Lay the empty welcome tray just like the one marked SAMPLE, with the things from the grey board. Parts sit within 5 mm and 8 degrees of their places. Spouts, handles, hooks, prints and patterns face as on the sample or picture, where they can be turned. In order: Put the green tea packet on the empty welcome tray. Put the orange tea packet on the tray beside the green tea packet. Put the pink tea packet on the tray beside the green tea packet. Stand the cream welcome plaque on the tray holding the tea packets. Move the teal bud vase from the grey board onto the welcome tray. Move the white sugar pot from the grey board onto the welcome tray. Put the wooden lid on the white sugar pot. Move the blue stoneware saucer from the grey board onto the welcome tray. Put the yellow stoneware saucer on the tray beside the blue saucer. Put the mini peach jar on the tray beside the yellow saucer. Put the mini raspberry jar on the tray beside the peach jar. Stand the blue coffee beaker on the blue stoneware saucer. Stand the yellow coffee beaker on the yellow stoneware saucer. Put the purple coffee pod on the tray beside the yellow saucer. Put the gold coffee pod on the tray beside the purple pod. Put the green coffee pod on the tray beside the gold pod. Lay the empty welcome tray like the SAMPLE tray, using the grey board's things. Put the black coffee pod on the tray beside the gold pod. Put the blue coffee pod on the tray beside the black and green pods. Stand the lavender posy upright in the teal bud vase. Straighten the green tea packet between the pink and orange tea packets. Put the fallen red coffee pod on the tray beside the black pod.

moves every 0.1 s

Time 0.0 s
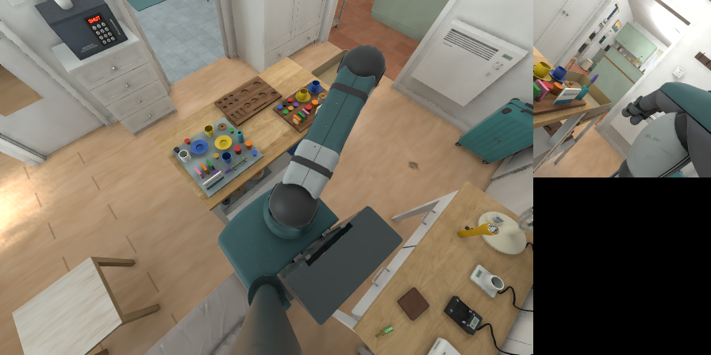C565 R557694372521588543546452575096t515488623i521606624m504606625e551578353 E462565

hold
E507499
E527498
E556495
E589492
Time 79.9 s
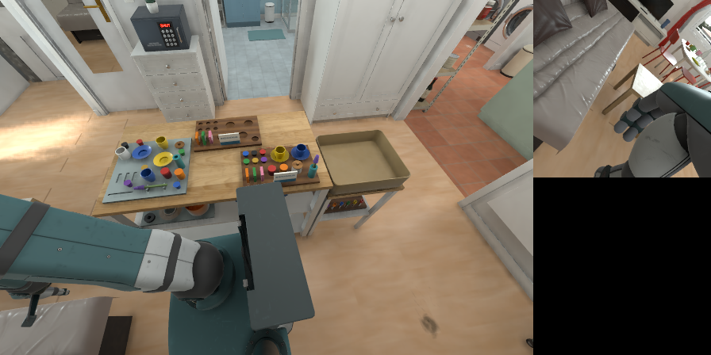C555 R335675264498600500400498499044t515518625i521576625m504576626e408546268 E400556

B505500472
B507500463
R500500501 B508500455
B509500447
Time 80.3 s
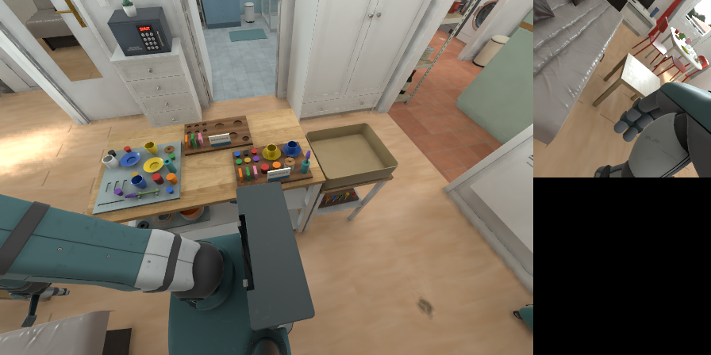C555 R335675264498600500400498499044t515518625i521576625m504576626e408546268 E400556

B511499440
B512499434
B513499428
R500500501 B514499423
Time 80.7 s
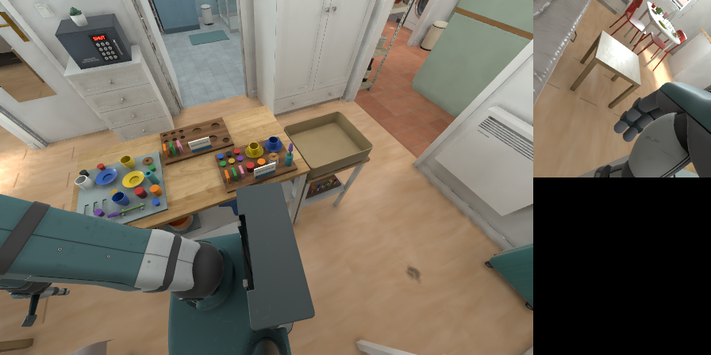C555 R335675264498600500400498499044t515518625i521576625m504576626e408546269 E400556

B515499419
B515499416
B515499413
B516499413
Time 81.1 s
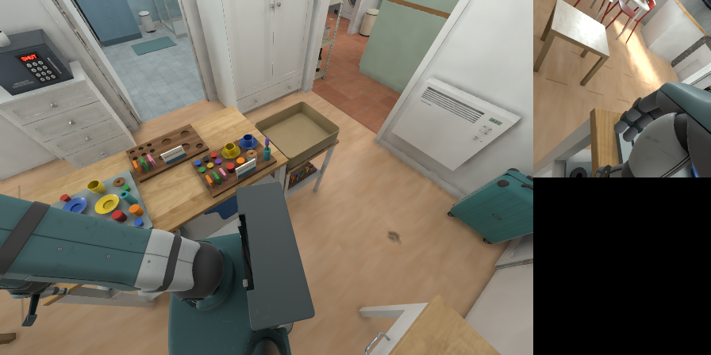C555 R335675264498600500400498499044t515518625i521576625m504576626e408546269 E400556

B516499412
B516499413
B515499414
B515499418
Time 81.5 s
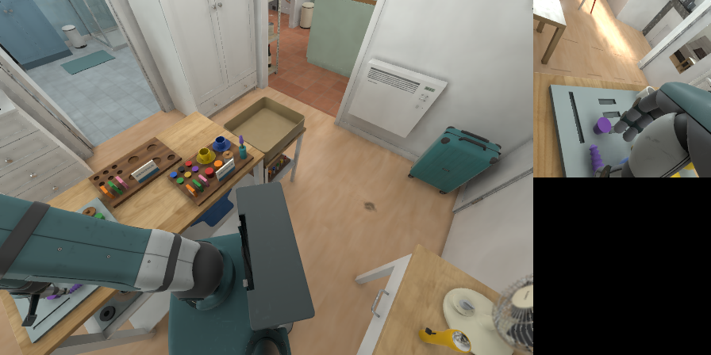C555 R335675264498600500400498499044t515518625i521576625m504576626e408546269 E400556

B514499422
B513499427
B512499432
B511499438
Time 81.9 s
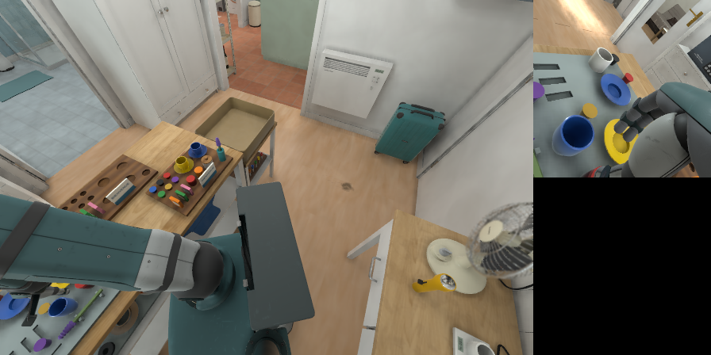C555 R335675264498600500400498499044t515518625i521576625m504576626e408546269 E400556

B510499446
B509499454
B507499462
R500500499 B506500470
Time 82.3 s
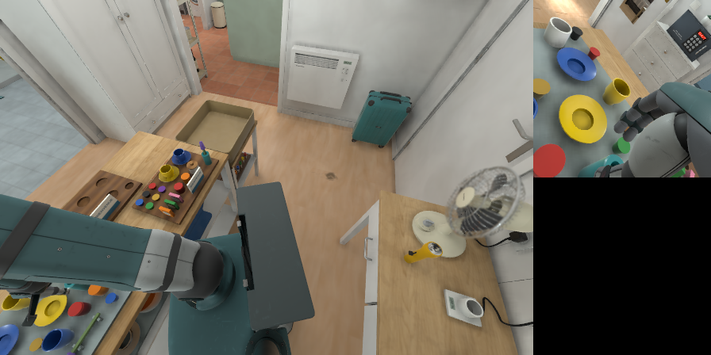C555 R335675264498600500400498499044t515518625i521576625m504576626e408546269 E400556

B504500480
B502500489
hold
R501499500
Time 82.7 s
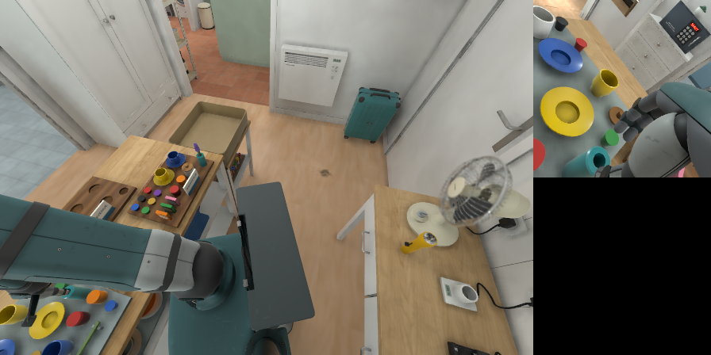C555 R335675264498600500400498499044t515518625i521576625m504576626e408547268 E400556

hold
hold
hold
E501500
E515500
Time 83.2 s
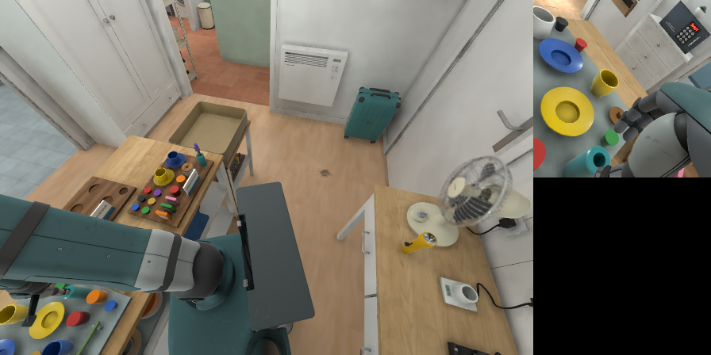C555 R335675264498600500400498499044t515518625i521576625m504576626e408546269 E400556

E540499
E573497
E606496
E633495
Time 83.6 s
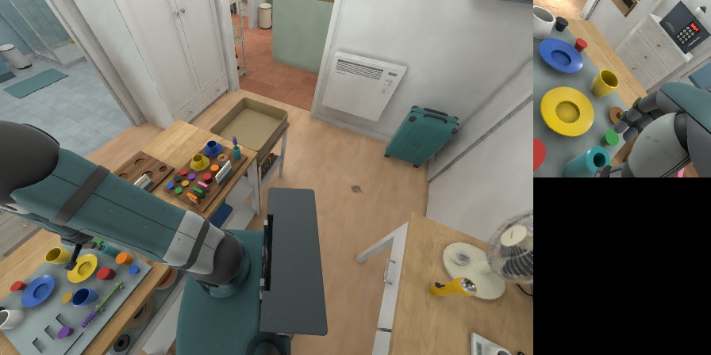C555 R347675300498600500402498522044t515518625i521576625m504576626e419547288 E413555

E652494
E660494
E657494
E643495
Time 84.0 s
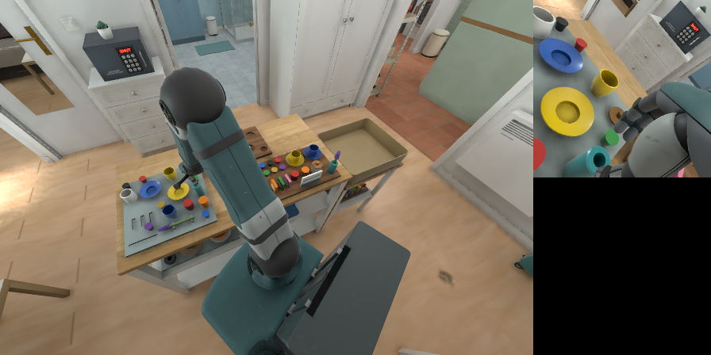C553 R428676381499600501441498580044t515518625i521576625m504576626e475547324 E454554

E620496
E588497
E553498
hold
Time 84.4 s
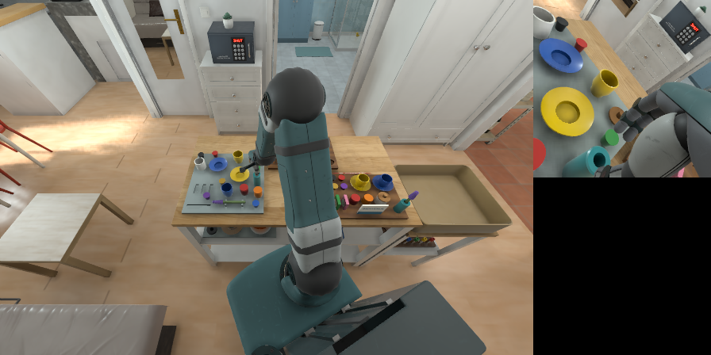C553 R486676395499600502473498596044t515518625i521576625m504576626e510547325 E475553

hold
hold
hold
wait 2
R501508501
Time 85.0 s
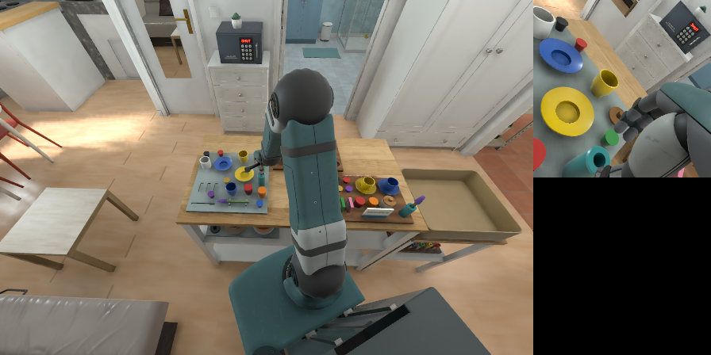C553 R489676395499600502475498597044t515518625i521576625m504576626e511547325 E476553

R502517502
R502524503
R502526503500501500500
R502524501
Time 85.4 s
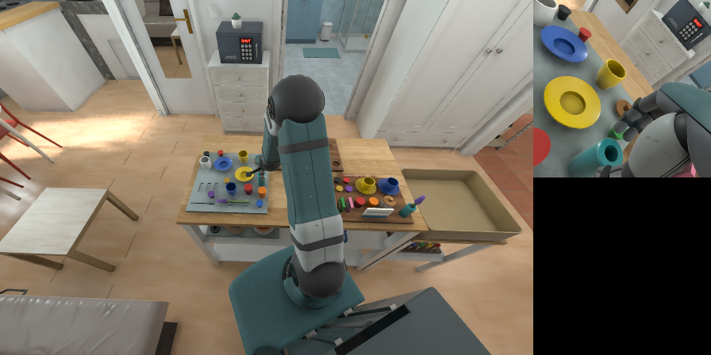C553 R490686396500600502476498597044t515518625i521576625m504576626e510553332 E476553

R501519500
R500511500
R500504500
hold
Rt500507500i500495500m500494500
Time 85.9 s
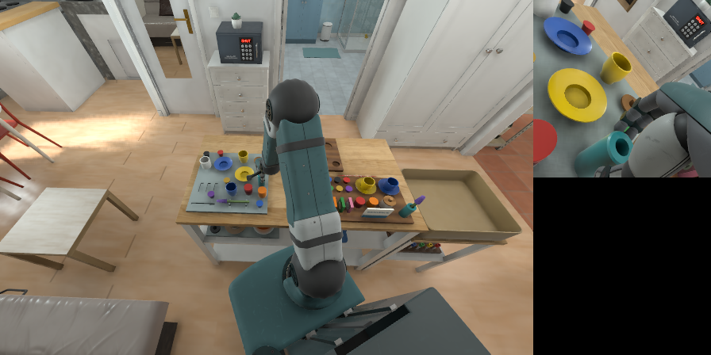C553 R490690396499600502476498597044t515518625i521576625m504576626e509556335 E476553

hold
Rt500507500m500494500
Rt500502499i500495500m500494499
Ri501500500m500499499
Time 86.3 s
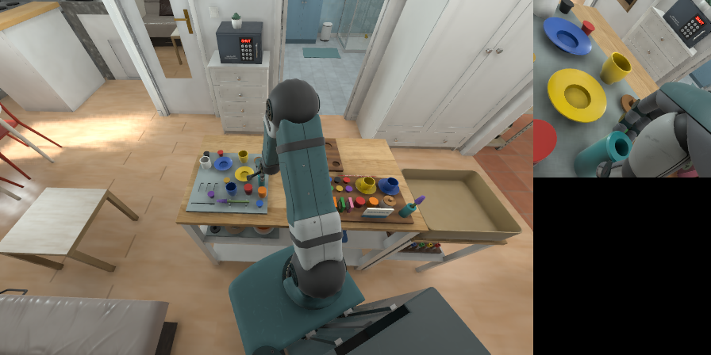C553 R490690396499600502476498597033t515522625i521571625m504570626e509556335 E476553

Rt500506499i500498500m500498499
Rt501511498i500497499m500498499
Ri500496499
Ri500495499m500496499
Rt500507499i500496499
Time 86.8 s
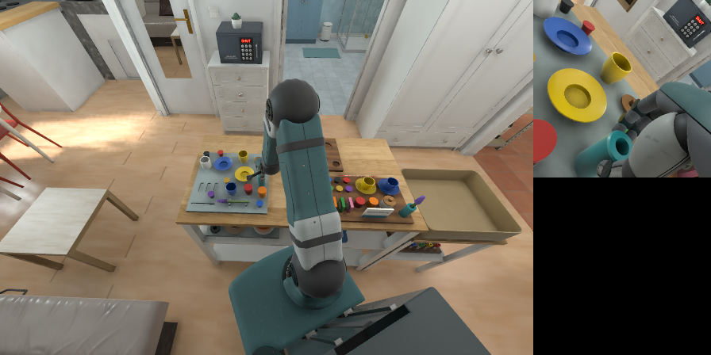C553 R490690396499600502476498597032t516524624i521571625m504571625e509556335 E476553

Rt500505499i500497499m500497499
hold
Rt500506499
R500498500
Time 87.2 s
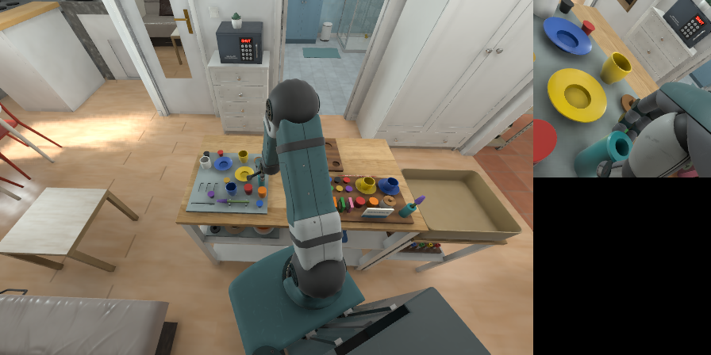C553 R490690396499600502476498597032t515523624i521571625m504570625e509556335 E476553

R500492500
R502484501
R512476504500503500500
R525473508500506500500
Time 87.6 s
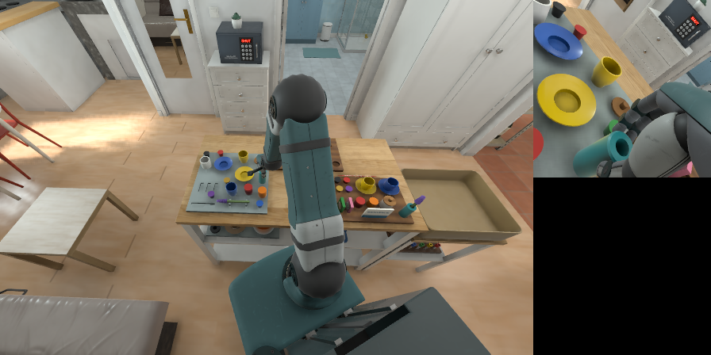C553 R493683398499600502479498598032t515523624i521571625m504570625e511553332 E476553

R539478512500509500500t500508499
R549484515500511500500i499496499
R554488518500512500500t500509498m500497499
R556489518500513500500m500496499
